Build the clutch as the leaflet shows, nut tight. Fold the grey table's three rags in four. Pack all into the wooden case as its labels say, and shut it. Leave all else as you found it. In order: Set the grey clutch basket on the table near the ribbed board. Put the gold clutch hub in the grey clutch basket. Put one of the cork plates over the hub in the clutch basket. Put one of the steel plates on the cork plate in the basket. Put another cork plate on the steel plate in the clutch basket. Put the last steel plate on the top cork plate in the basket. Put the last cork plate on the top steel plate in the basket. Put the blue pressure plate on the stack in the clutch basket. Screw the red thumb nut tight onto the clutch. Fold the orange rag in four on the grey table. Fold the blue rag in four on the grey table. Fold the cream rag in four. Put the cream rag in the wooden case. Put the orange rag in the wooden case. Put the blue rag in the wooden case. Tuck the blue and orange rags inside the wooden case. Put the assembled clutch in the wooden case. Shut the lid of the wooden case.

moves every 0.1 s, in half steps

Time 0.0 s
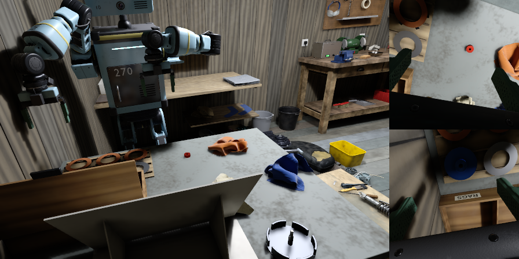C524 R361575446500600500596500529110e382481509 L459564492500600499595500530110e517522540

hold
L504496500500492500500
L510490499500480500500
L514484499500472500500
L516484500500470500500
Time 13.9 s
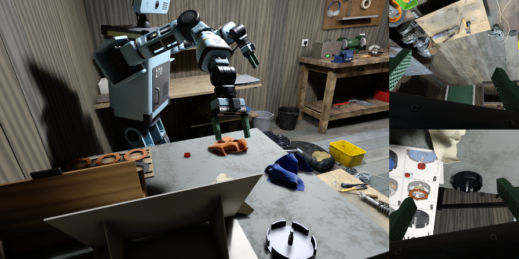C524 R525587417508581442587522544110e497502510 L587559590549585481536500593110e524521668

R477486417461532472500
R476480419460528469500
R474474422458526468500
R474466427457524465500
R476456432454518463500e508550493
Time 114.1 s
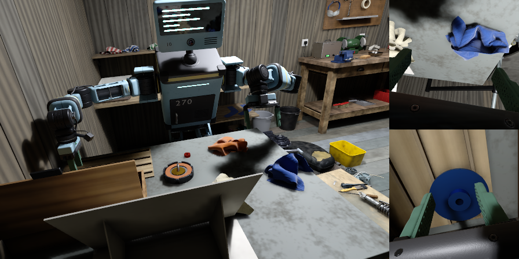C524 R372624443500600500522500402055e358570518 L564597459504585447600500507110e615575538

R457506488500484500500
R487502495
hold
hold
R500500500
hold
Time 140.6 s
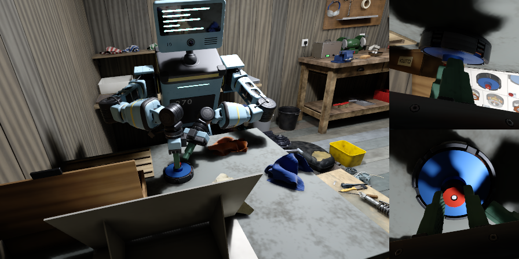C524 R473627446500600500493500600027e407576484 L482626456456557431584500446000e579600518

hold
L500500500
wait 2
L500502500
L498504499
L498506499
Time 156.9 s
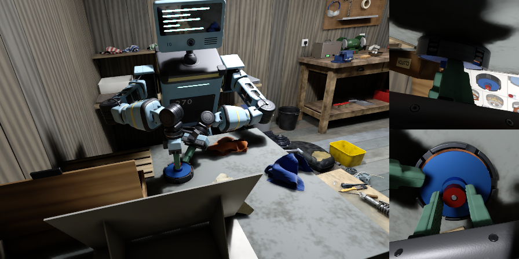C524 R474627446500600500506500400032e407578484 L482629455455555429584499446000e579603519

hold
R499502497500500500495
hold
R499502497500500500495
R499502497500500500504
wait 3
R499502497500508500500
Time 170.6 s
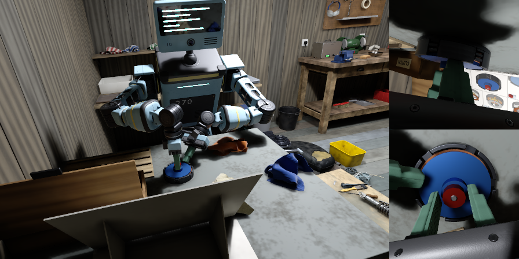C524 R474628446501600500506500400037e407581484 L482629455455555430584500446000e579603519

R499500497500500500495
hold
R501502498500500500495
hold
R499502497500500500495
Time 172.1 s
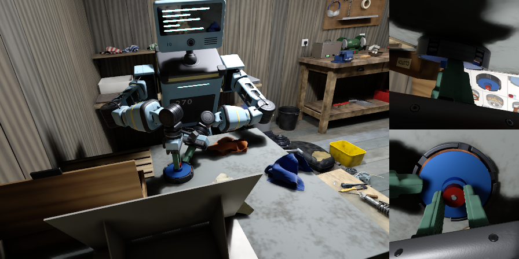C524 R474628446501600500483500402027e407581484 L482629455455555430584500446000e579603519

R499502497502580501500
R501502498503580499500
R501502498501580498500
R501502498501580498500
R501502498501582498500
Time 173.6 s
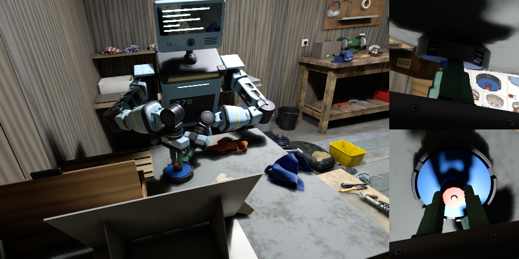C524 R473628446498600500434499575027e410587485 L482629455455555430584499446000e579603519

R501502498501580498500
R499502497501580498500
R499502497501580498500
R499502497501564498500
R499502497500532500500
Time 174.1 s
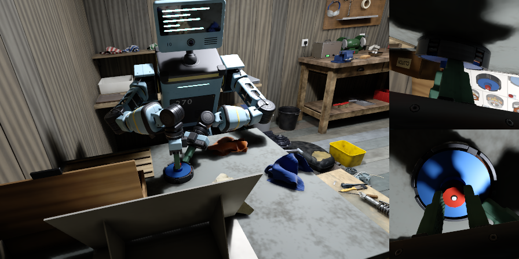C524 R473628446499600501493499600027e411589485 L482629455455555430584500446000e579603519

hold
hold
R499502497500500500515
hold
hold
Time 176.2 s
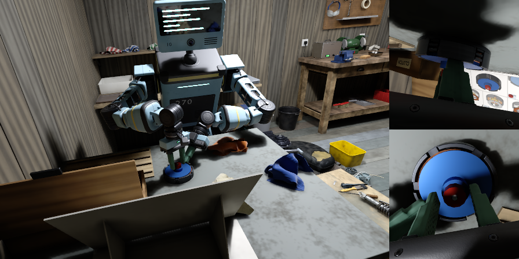C524 R474628446501600499433500425042e408584485 L482629455455555430584500446000e579603519

R499502497500400500500
R501502498500400500500
R502500496500402500500
R500500496500430500500
R499502497500468500500
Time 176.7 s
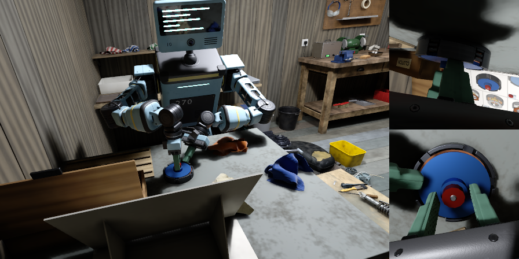C524 R474628445501600500505500400042e408582484 L482629455455555430584500446000e579603519

hold
R500502500
R500502500
hold
hold
R499502497500500500495
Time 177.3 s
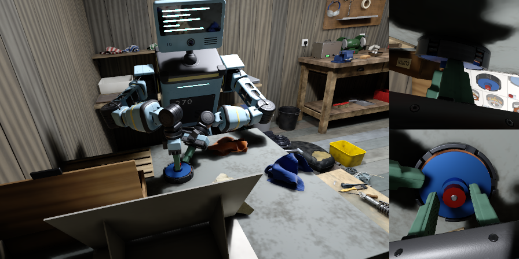C524 R474628446501600500506500400042e407582484 L482629455455555430584500446000e579603519

hold
R501502498500500500495
hold
R501502498500500500495
hold
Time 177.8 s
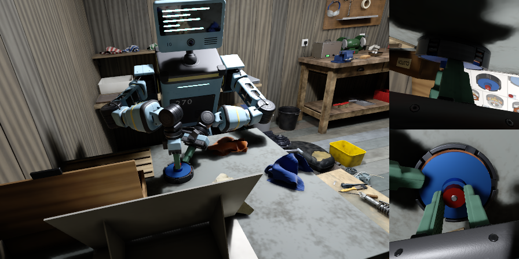C524 R474628446501600500506500400028e407582484 L482629455455555430584500446000e579603519

R499502497500500500495
hold
R499502497500500500495
R499502497500500500504
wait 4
R499502497500510500500
R499502497500540500500
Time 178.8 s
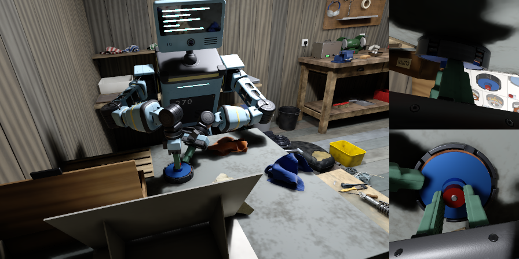C524 R474628446501600500499500400027e407582484 L482629455455555430584500446000e579603519

R499502497500566500500
R499502497500578500500
R499502497502580501500
R499500497502580501500
R499500497501580498500
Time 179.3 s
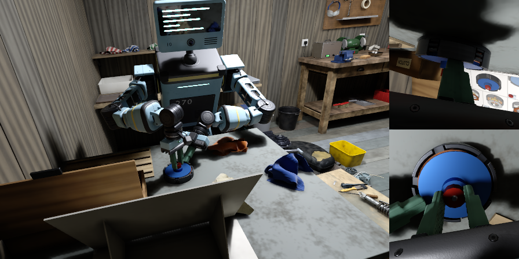C524 R474628445500600499434499425027e408584485 L482629455455555430584500446000e579603519

R499500497501580498500
R499500497501582498500
R499500497501582498500
R501500498501580498500
R501500498501580498500
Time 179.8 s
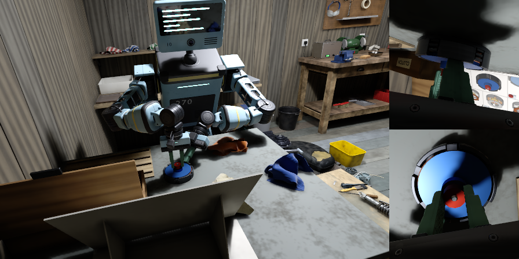C524 R473628445499600498400499491027e409586485 L482629455455555430584500446000e579603519

R501500498501580498500
R501500498501580498500
R500500500501580498500
R500500500501580498500
R501500498501580498500
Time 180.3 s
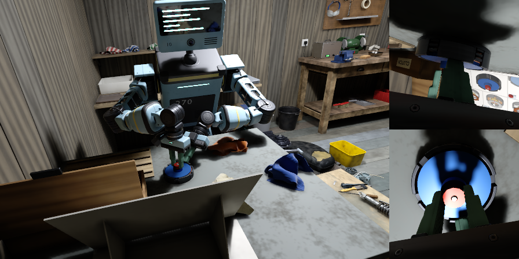C524 R473628445498600499417499555027e410588485 L482629455455555430584500446000e579603519

R501500498501580498500
R501500498501580498500
R501500498501580498500
R501500498501580498500
R501500498501572498500
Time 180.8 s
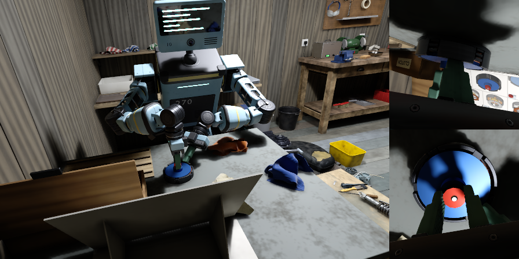C524 R473628446498600501482499598027e411590485 L482629455455555430584500446000e579603519

R501500498501542498500
hold
hold
R501502498500500500515
hold
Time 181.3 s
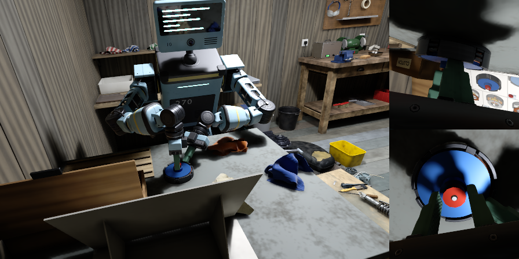C524 R473628446498600500494499600042e412591485 L482629455455555430584500446000e579603519

hold
hold
hold
R499502497501500498500
R499502497499500497500e489488499
R499502497499500497500e485480499
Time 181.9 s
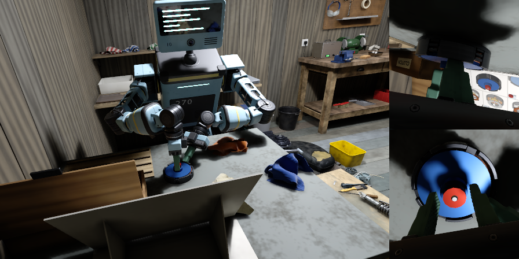C524 R473628446499600500494500600042e411590485 L482629455455555430584500446000e579603519

R501500498
R501500498501500498500
hold
L502528501
R498502499500492500500
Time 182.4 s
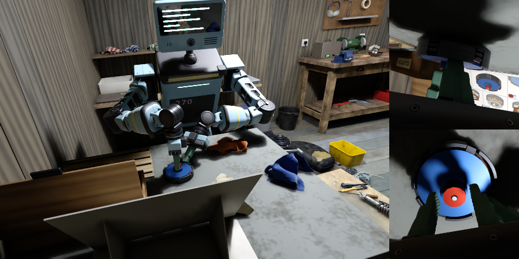C524 R473628446500600500494500600042e410588485 L482629455455555429584499446000e579603519

R498502499500458500500
R501502498500422500500
R502502496500404500500
R501500498500400500500
R500500500500400500500
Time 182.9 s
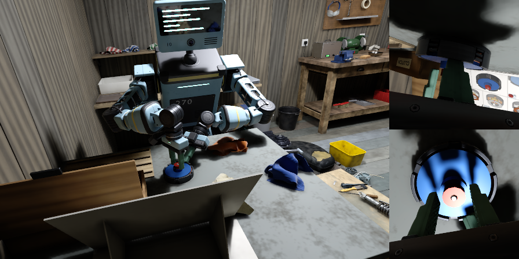C524 R473628446500600501427500568042e409587485 L482629455455555429584499446000e579603519

R501502498498398499500
R499502497498400499500
R499502497500400500500
R499500497500400500500
R501502498500400500500
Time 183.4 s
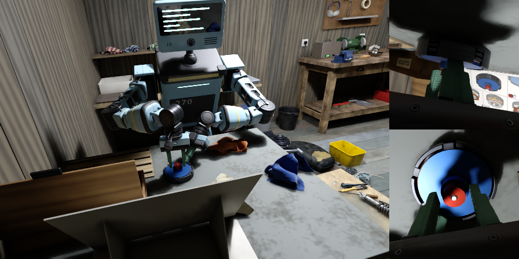C524 R473628446500600500402500481042e408584485 L482629455455555429584499446000e579603519

R501502498500398500500
R501502498500400500500
R499500497500400500500
R499502497500400500500
R499502497498400499500
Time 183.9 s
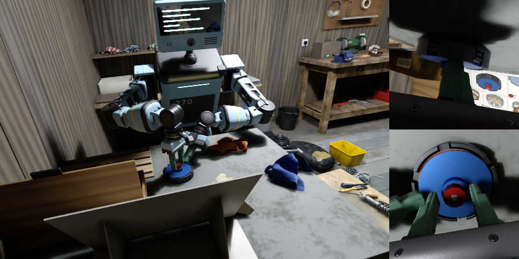C524 R474628446500600501456500410042e408582484 L482629455455555429584499446000e579603519

R499502497498400499500
R499502497500412500500
R500502496500450500500
R499502497500484500500
hold
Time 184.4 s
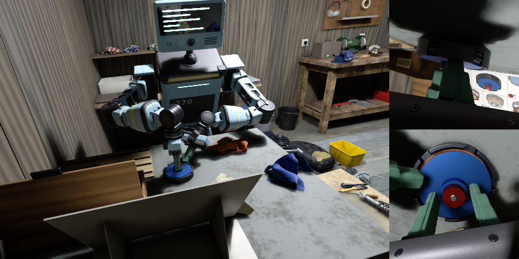C524 R473628446500600500506500400042e408581484 L482629455455555429584499446000e579603519

hold
hold
R501500498500500500495
hold
R501502498500500500495
R499502497502500501495
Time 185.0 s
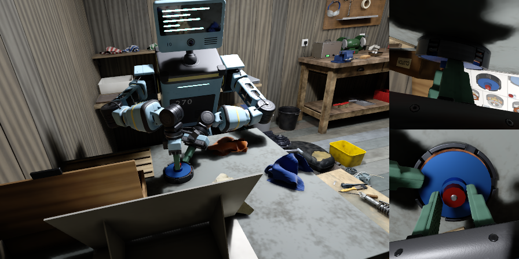C524 R473628446500600500505500400032e408581484 L482629455455555429584499446000e579603519

R499502497502500501495
R499502497500500500495
R501502498500500500495
R499502497500500500495
hold
R499502497500500500495
hold
R499502497500500500504
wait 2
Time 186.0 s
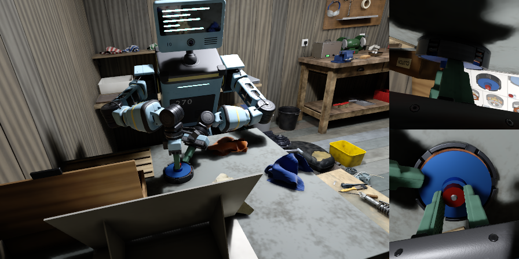C524 R473628446500600500506500400027e408581484 L482629455455555429584499446000e579603519

R499502497500510500500
R499502497500540500500
R499502497500568500500
R501502498501578498500
R501502498501580498500
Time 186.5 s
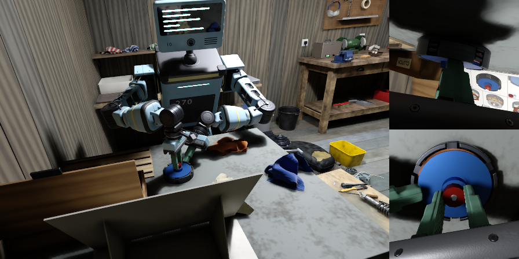C524 R473628446500600500458500409027e408582484 L482629455455555429584499446000e579603519

R501502498500580500500
R501502498500580500500
R501502498501580498500
R499502497501580498500
R499502497501580498500
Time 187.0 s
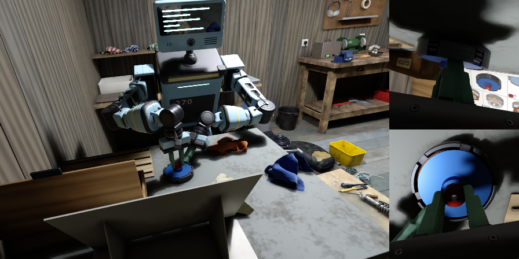C524 R473628446500600500411500455027e408584485 L482629455455555429584499446000e579603519

R501502498501580498500
R501502498501582498500
R501502498501582498500
R501502498501580498500
R501502498501580498500
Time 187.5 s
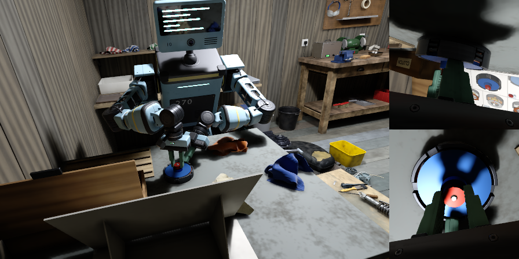C524 R473628446499600500404499528027e409586485 L482629455455555429584499446000e579603519

R501502498501580498500
R501502498501580498500
R501502498501582498500
R501502498501582498500
R499502497501580498500
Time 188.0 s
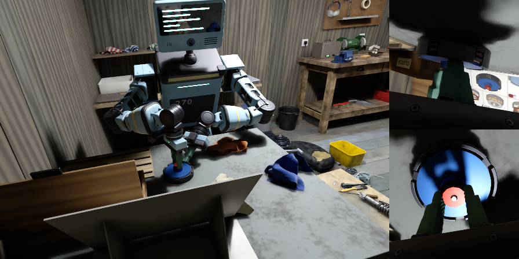C524 R473628446499600500449499586027e410589485 L482629455455555429584499446000e579603519

R499502497501580498500
R499502497501570498500
R501502498501542498500
hold
hold
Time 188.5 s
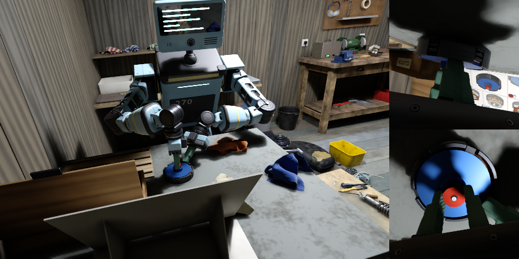C524 R473628446500600500495500600027e410590485 L482629455455555429584499446000e579603519

R499502497500500500515
hold
hold
hold
hold
R501502498500488500500
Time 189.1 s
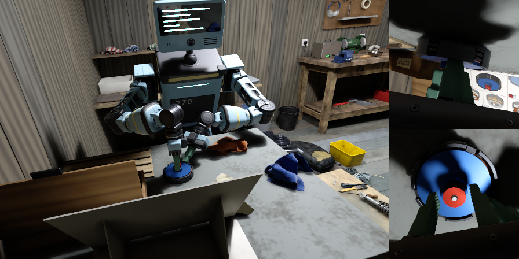C524 R473628446500600500495500600042e410590485 L482629455455555429584499446000e579603519

R501502498500450500500
R499500497500416500500
R499500497500402500500
R499502497500400500500
R498502499500400500500
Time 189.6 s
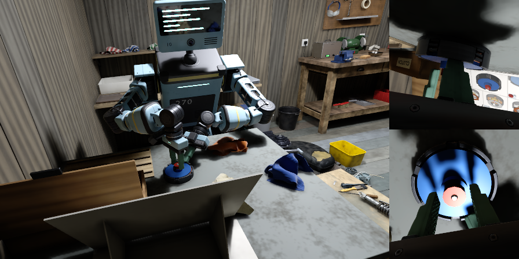C524 R473628446500600500431500572042e410588485 L482629455455555429584499446000e579603519

R499502497500400500500
R501502498500400500500
R501502498500400500500
R501500498498398499500
R499502497500400500500
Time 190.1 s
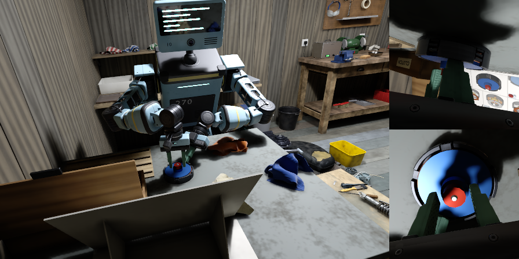C524 R473628446500600500401500487042e409586485 L482629455455555429584499446000e579603519

R499502497500400500500
R501502498500400500500
R501502498500400500500
R501500498500400500500
R499500497500400500500
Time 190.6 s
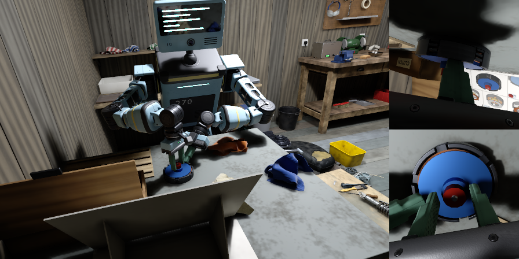C524 R474628446500600500451500413042e408583484 L482629455455555429584499446000e579603519

R498502499500400500500
R499502497500418500500
R499502497500456500500
hold
R499502497
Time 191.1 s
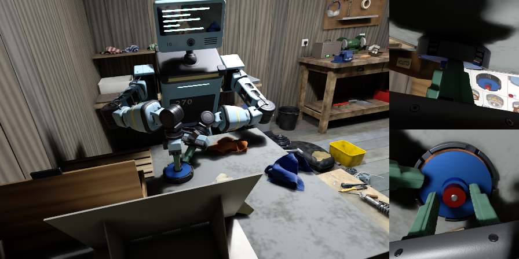C524 R473628446500600500506500400042e408582484 L482629455455555429584499446000e579603519

hold
hold
R501502498500500500495
hold
R499502497500500500495
R499502497
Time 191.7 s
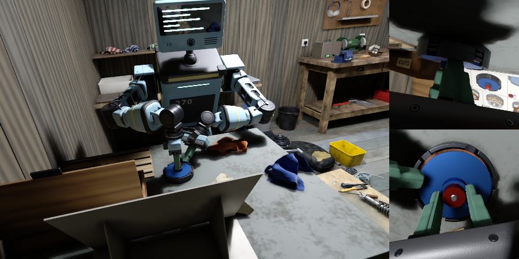C524 R473628446500600500506500400032e408582484 L482629455455555429584499446000e579603519

R499502497500500500495
hold
R499502497501500498495
hold
R499502497500502500495
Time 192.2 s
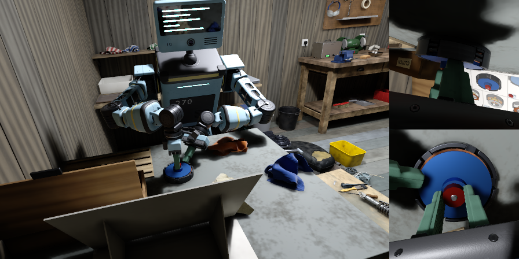C524 R473628446500600500506500400027e408582484 L482629455455555429584499446000e579603519

R499502497500502500504
R499502497500500500500
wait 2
R499502497500514500500
R499502497500546500500
R499502497500570500500
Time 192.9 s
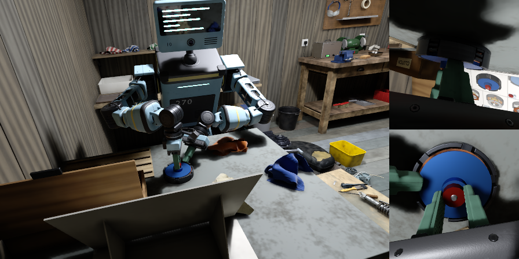C524 R473628446500600500497500400027e408583484 L482629455455555429584499446000e579603519

R499502497500580500500
R501502498500582500500
R501502498500582500500
R501502498502580501500
R501502498502578501500
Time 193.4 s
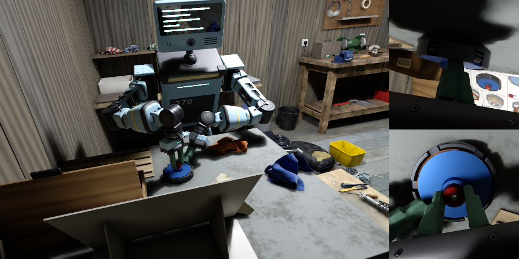C524 R473628446500600500425500434027e408584485 L482629455455555429584499446000e579603519

R501502498501580498500
R501502498501580498500
R501502498501582498500
R501502498501580498500
R501502498501580498500
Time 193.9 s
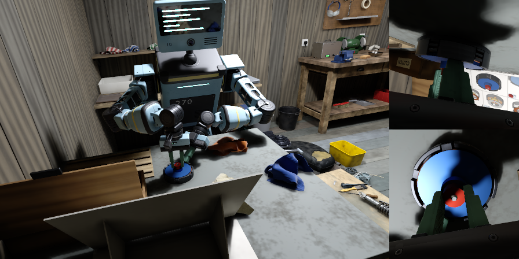C524 R473628446500600500400500495027e409587485 L482629455455555429584499446000e579603519

R501502498501580498500
R501502498501582498500
R501502498501582498500
R501502498501582498500
R501502498501580498500
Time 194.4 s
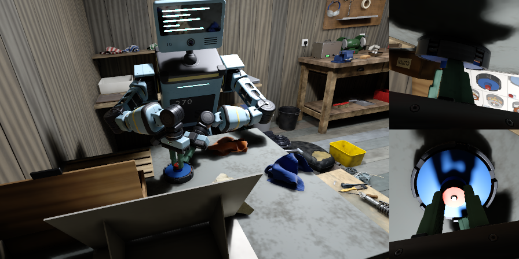C524 R473628446499600500423499564027e410589485 L482629455455555429584499446000e579603519

R501502498501580498500
R499502497501582498500
R499502497501582498500
R499502497501568498500
R499502497501536498500
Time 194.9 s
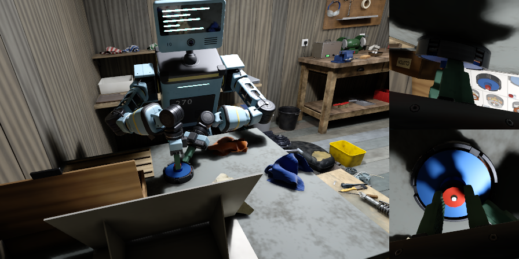C524 R473628446500600500490500599027e411591486 L482629455455555429584499446000e579603519

R499502497500512500500
hold
hold
R499502497500500500515
hold
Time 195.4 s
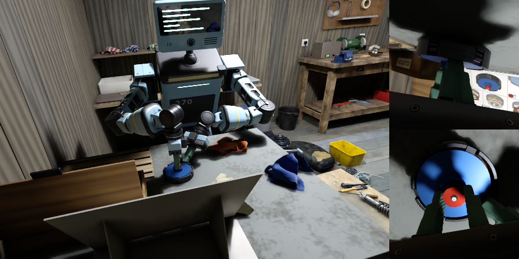C524 R473628446500600500494500600030e411592486 L482629455455555429584499446000e579603519

hold
hold
hold
hold
R501502498500480500500
R501502498500442500500
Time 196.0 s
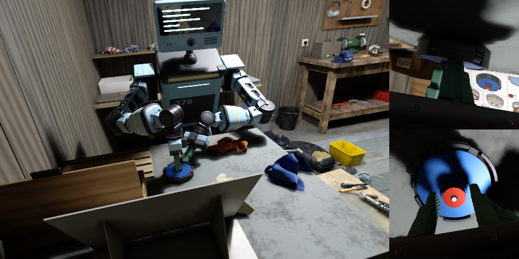C524 R473628446500600500489500599042e411592486 L482629455455555429584499446000e579603519

R501500498500412500500
R501500498500400500500
R499502497500398500500
R499502497500400500500
R499502497500400500500
